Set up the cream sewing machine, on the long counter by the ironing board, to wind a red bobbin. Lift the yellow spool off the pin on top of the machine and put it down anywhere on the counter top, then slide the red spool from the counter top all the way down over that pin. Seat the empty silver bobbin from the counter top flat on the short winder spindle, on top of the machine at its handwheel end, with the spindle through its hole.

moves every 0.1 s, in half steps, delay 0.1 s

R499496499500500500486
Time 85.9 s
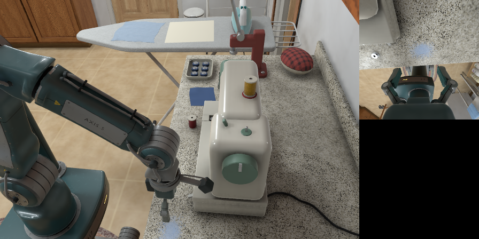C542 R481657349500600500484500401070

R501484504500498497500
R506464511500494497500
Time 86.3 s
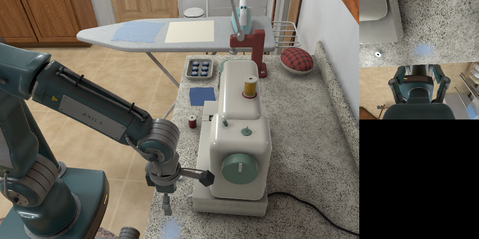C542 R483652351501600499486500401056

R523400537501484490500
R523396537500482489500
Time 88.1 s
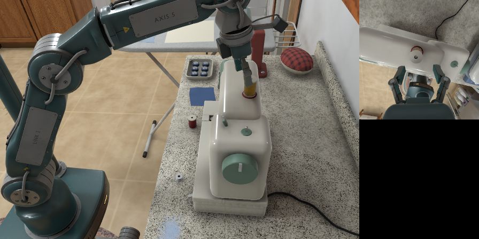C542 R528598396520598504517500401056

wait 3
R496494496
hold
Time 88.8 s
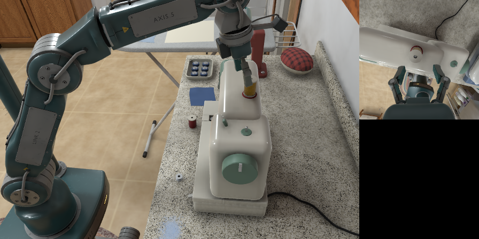C542 R528598395520598504517500401056

R503506500
R510518504
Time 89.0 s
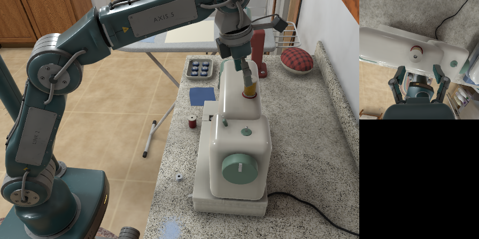C542 R528598395520598504517500401056

R517530508
R520536509
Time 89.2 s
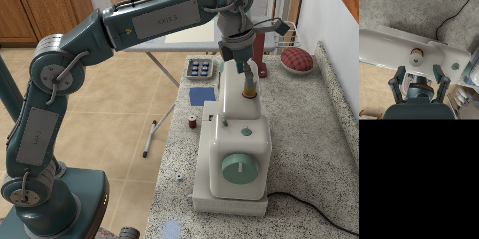C542 R530601396520598504517500401056

R518532507499498499500
R511522506
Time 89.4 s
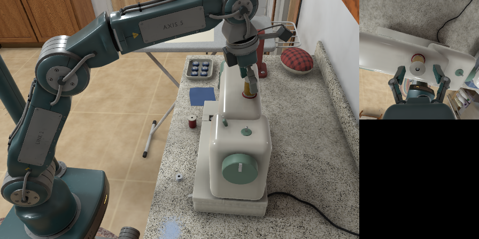C542 R532606397520598504517500402056

R504508501
hold
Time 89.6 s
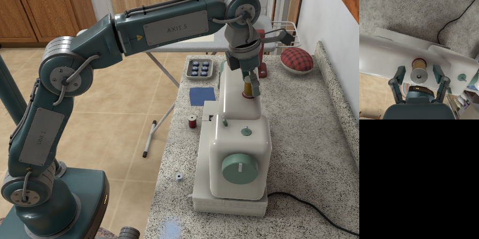C542 R534608398520598503518499402056

R497496497
R497496497501500499460
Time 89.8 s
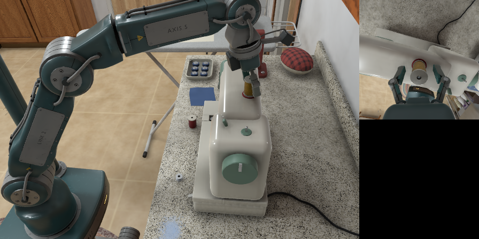C542 R534608398521598503518499402056

R497496497501500499460
R497496497500500500460
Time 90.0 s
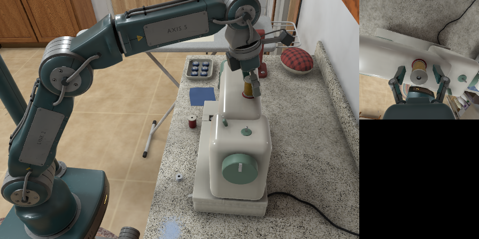C542 R534608398521598504518500402052

R497496500500500500460
R497496500500500500470
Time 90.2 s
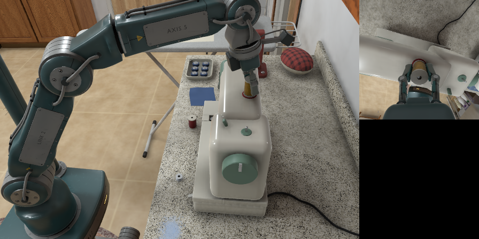C542 R534608398521598503518500402028

R497498497
R497494497
R497482497
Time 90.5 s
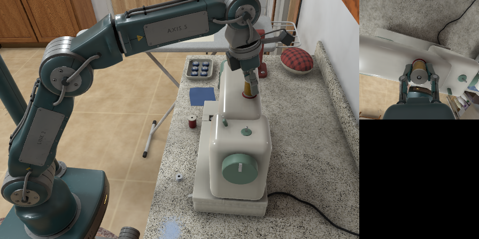C542 R534608398521598503518500402027

R497468497
R499450499
